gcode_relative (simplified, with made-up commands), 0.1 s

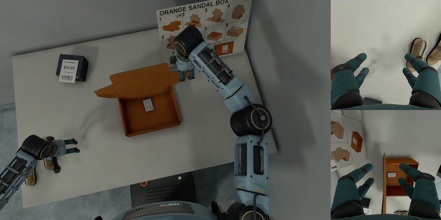R 595 -150 265, 0 0 -100, -99 -11 0, 56, tips 19 -36 131, 19 36 132, -19 37 131, -19 -36 131. L 353 376 120, 0 0 -100, -20 98 0, 80, tips 19 48 131, 19 -49 131, -19 -48 131, -19 48 131. Base. Camera 251 -38 1118, 22 -3 -98, -13 -99 0

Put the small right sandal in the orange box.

T1 G91 G1 X0.0 Y0.0 Z0.0 A0.0 B0.0 C0.0 S56.1
T2 G91 G1 X-9.1 Y22.0 Z-1.6 A-0.2 B-0.1 C0.4 S80.6
